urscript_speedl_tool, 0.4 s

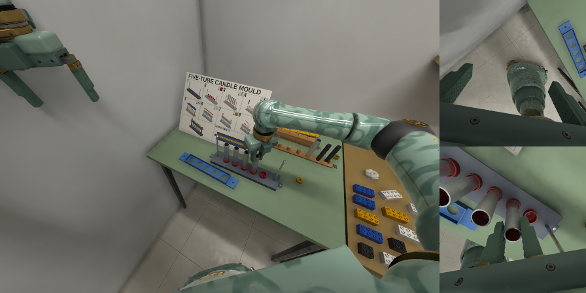R 146 462 358, 2 100 -1, 95 -2 31, 22. L -362 178 314, -1 100 0, 98 1 21, 110. Base. Camera 1379, 0 74 67, 100 0 0

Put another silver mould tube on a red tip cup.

speedl(in_tool([0.000, 0.000, -0.010, 0.00, -0.01, 0.00]), a=5) # right
rq_move(169) # right
speedl(in_tool([0.000, 0.000, 0.000, 0.00, 0.00, 0.00]), a=5) # left
rq_move(0) # left
set_base([0.000, 0.000, 0.000])
